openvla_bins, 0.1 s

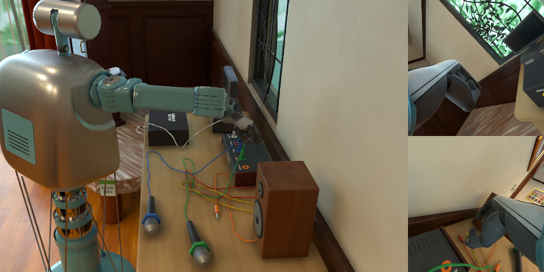R 178 31 1438, 40 87 27, 51 3 -86, 17, tips 17 25 107, 17 69 108, 6 43 74. L -383 -252 1939, 51 48 71, -59 80 -11, 0, tips 21 -44 80, 17 -47 124, 6 -44 75. Base. Camera 862, 1 -89 -46

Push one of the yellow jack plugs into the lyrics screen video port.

131 139 122 135 144 141 29 128 132 126 129 123 125 128 128 126 128 128 128 128 128 128 0 128 128 128 128 128 128 128 128 128 128 128 128
